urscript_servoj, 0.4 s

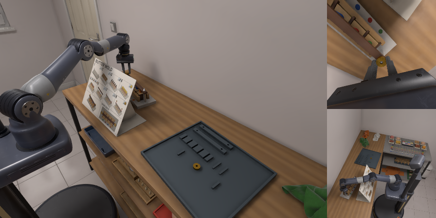R joints -22 75 14 0 90 -28, 693 260 120, 0 0 -100, -77 63 0, 27. Torso joints 575. Base. Camera 69 -819 649, 55 61 -57, 74 -67 0
servoj([-0.3875, 1.3158, 0.2433, 0.0019, 1.5756, -0.4973])
rq_move(192)
set_torso([0.575])
set_base([0.000, 0.000, 0.0000])

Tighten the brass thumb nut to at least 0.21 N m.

servoj([-0.3850, 1.3173, 0.2407, 0.0042, 1.5825, 0.4053])
rq_move(211)
set_base([0.000, 0.000, 0.0002])
